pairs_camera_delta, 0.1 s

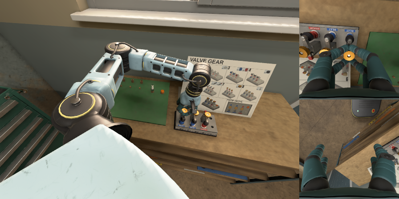R 416 227 151, 0 64 77, -63 -60 50, 112, tips 19 -66 131, 19 66 131, -19 66 131, -19 -66 131. L 175 56 548, 0 64 77, -99 -10 9, 0, tips 19 6 129, 19 -7 130, -19 -7 130, -19 7 130. Base. Head 51 50. Camera 566, 0 -64 -77

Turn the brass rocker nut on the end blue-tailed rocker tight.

R: position x=+0 y=+0 z=+0 | L: position x=-1 y=+0 z=-1 rotation rx=-0.1 ry=-18.2 rz=-21.8 grip=+13 thumb thumb_x=+0 thumb_y=+9 thumb_z=+2 index index_x=+0 index_y=-8 index_z=+1 middle middle_x=+0 middle_y=-8 middle_z=+1 ring ring_x=+0 ring_y=+9 ring_z=+1 | base forward=+0 left=+0 turn_left=+0.0
